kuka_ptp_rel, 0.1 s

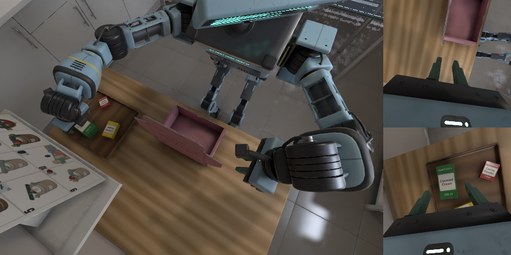R joints 135 30 -89 51 -112 106 106, 683 -397 101, 6 -43 -90, -100 -1 -6, 84. L joints 130 35 -52 78 -78 115 -38, 556 212 226, 1 -35 -94, -100 0 -1, 27. Torso joints 297. Base. Camera 682 158 717, -28 -23 -93, -50 87 -6

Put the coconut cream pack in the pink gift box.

R: PTP_REL {A1 -0.11, A2 -1.83, A3 -0.40, A4 -3.98, A5 -0.27, A6 0.09, A7 -1.25}
L: PTP_REL {A1 0.01, A2 -0.01, A3 0.00, A4 0.04, A5 0.01, A6 0.00, A7 0.05}
L: GRIP(26.5)
